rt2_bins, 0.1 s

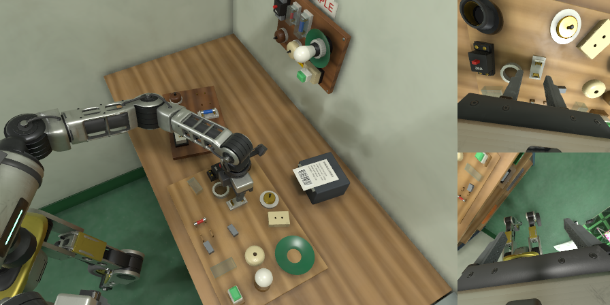R 352 -197 331, 0 0 -100, 0 -100 0, 110. L 547 237 76, 0 0 -100, 49 -87 0, 41. Base. Camera 576 -224 933, -6 57 -82, 100 9 -1

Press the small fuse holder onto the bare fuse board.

0 128 128 128 128 128 128 0 129 128 123 128 128 130 160 128 128 128
